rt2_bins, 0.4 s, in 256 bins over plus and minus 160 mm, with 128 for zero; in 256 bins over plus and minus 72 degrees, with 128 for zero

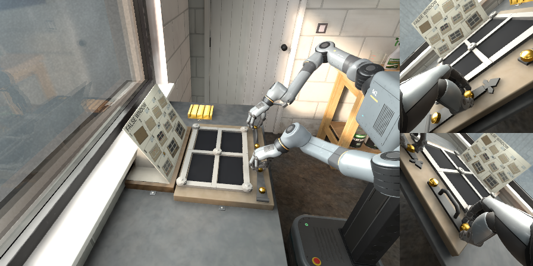R 549 -227 26, 1 0 -100, 91 41 1, 17, tips 16 31 123, 25 64 124, 6 65 125, -13 40 64. L 550 100 26, 1 0 -100, -100 -2 -1, 16, tips 17 -31 123, 25 -63 125, 6 -63 124, -13 -41 63. Base. Camera 704 862 718, 12 -81 -57, -99 -13 -1

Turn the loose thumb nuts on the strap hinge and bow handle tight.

0 128 128 128 128 128 53 250 129 130 127 128 127 128 128 127 128 128 128 126 127 128 127 129 129 67 253 128 130 129 128 127 128 128 128 128 128 128 126 128 128 128
